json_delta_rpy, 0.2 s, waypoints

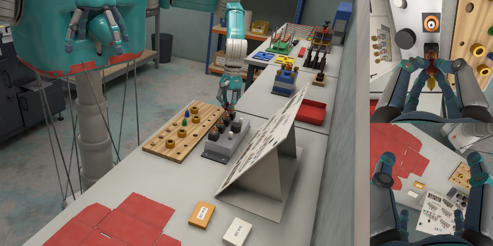R 416 -199 1242, 0 0 -100, 0 100 0, 126, tips 0 -73 123, 72 0 123, 0 72 123, -72 0 123. L 458 303 934, 0 0 -100, -48 -88 0, 13, tips 0 14 123, 13 0 123, 0 -13 123, -14 0 123. Base. Camera 1009 -571 1434, -57 65 -50, 73 68 6

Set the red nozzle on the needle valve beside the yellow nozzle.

{"right": {"position": {"x": 0.4, "y": 0.0, "z": 0.0}}, "left": {"position": {"x": 0.3, "y": 0.3, "z": -1.7}, "rotation": {"roll": 0.0, "pitch": 0.1, "yaw": 0.1}, "grip": 0.00, "thumb": {"thumb_x": 0.0, "thumb_y": -8.1, "thumb_z": -4.2}, "index": {"index_x": -13.2, "index_y": 0.0, "index_z": -7.2}, "middle": {"middle_x": 0.0, "middle_y": 15.1, "middle_z": -7.7}, "ring": {"ring_x": 12.2, "ring_y": 0.0, "ring_z": -6.3}}, "base": {"forward": 0.7, "left": 0.0, "turn_left": 0.0}}
